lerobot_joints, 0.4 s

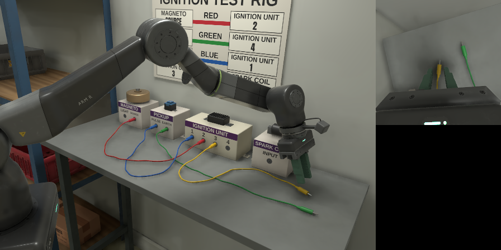R joints -7 71 39 -20 60 78, 832 -33 53, 22 -27 -94, -88 -48 -7, 27. Torso joints 469. Camera 312 -665 496, 26 89 -37, 96 -27 2
{"j1.pos": -7.0, "j2.pos": 71.1, "j3.pos": 39.4, "j4.pos": -20.0, "j5.pos": 59.8, "j6.pos": 77.8, "grip.pos": 25, "t1.pos": 468.7}

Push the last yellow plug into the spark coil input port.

{"j1.pos": -7.1, "j2.pos": 72.7, "j3.pos": 38.9, "j4.pos": -20.3, "j5.pos": 59.0, "j6.pos": 79.0, "grip.pos": 25, "t1.pos": 468.7}
